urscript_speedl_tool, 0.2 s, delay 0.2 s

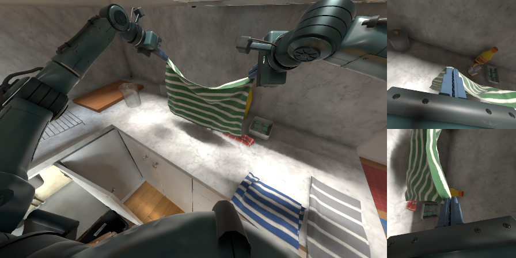R 186 141 414, -1 57 82, 1 -82 57, 1. L -127 142 627, 51 61 61, 82 -13 -56, 2. Base. Head 12 42. Camera 1431, 0 67 74, 100 0 0

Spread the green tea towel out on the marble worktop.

speedl(in_tool([0.000, 0.000, 0.000, 0.00, -0.03, 0.02]), a=5) # right
rq_move(255) # right
speedl(in_tool([0.000, 0.000, 0.000, 0.00, 0.00, 0.00]), a=5) # left
rq_move(255) # left
set_base([0.000, 0.000, 0.00])
set_head([0.00, 0.00])
